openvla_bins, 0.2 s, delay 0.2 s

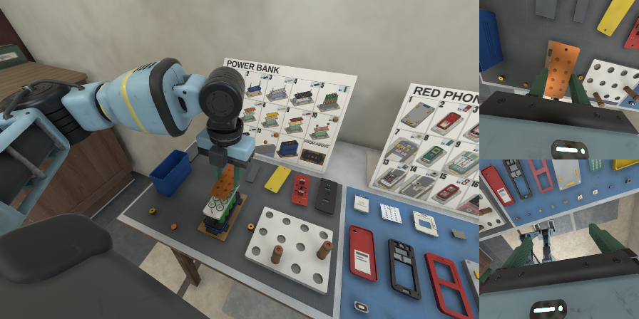R 389 184 148, 0 73 68, 88 32 -34, 110. L -29 43 465, -1 73 69, 91 29 -29, 41. Base. Head 28 43. Camera 464, 0 -73 -68

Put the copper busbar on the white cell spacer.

128 128 128 128 128 128 255 128 129 127 128 128 128 77 128 128 128 128 128
